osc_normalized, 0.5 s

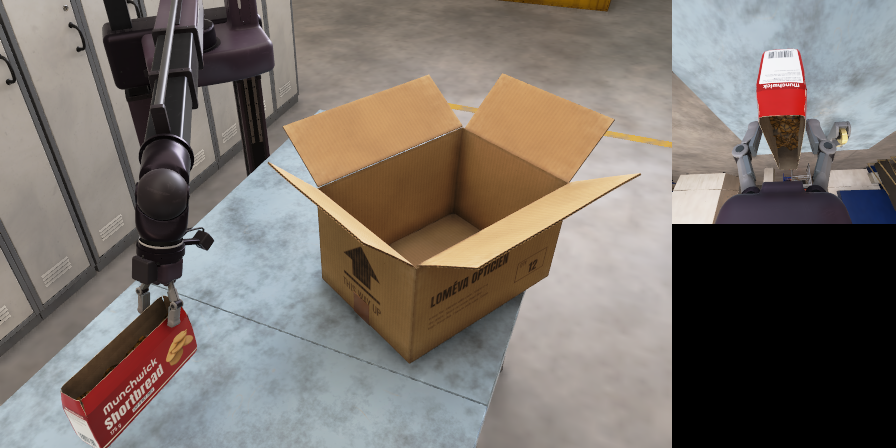R 985 -191 1042, 23 -26 -94, 74 67 0, 48. Camera 1661 -111 1687, -75 24 -61, 33 94 -3

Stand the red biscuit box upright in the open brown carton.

[-0.002, -0.003, 0.316, -0.005, -0.007, 0.000, -0.10]
